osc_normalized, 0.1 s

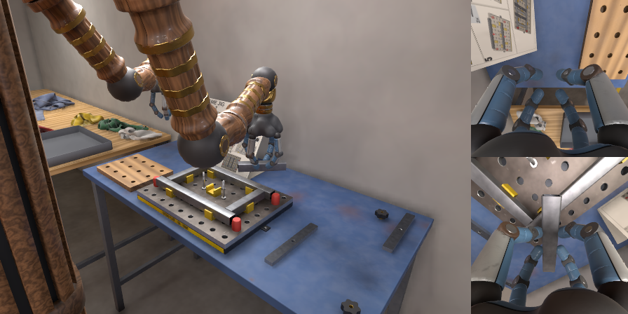R 645 -64 1006, 1 -1 -100, 100 6 1, 39, tips 0 -29 179, 31 2 178, 2 29 178, -29 -2 177. L 680 513 1058, 0 0 -100, -71 -71 0, 42, tips 0 31 179, 31 0 179, 0 -30 179, -31 0 179. Base. Camera -163 -663 1454, 69 61 -39, 67 -74 1

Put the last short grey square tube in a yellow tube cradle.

[-0.091, 0.083, 0.000, 0.012, -0.005, 0.118, 0.75, 0.000, 0.000, 0.000, 0.000, 0.000, 0.000, 0.000, 0.000, 0.000, 0.000, 0.000, 0.000, 0.000, 0.000, 0.000, 0.000, 0.000, 0.000, 0.57, 0.000, 0.000, 0.000, 0.000, 0.000, 0.000, 0.000, 0.000, 0.000, 0.000, 0.000, 0.000, 0.000, 0.000, 0.000]
